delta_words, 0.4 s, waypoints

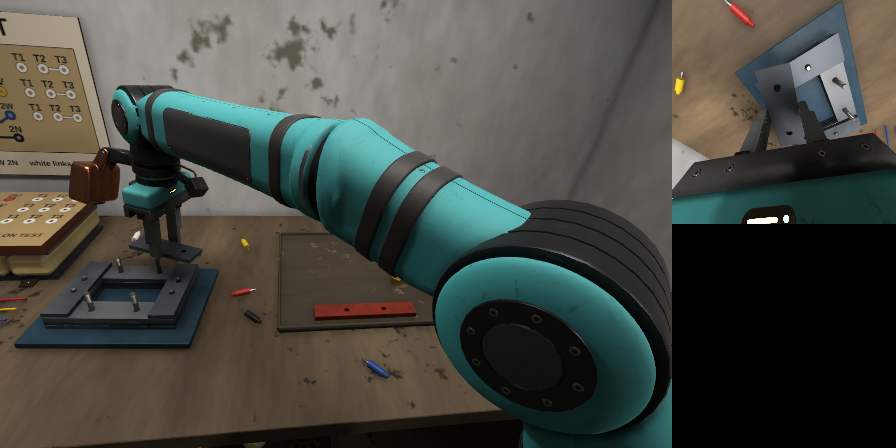R -280 354 528, -6 100 -3, -23 -4 -97, 40. Camera 465, 3 48 87, 100 -7 0

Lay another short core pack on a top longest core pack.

R left 57 down 11 away 5 ccw 16 tipleft 1 close 10
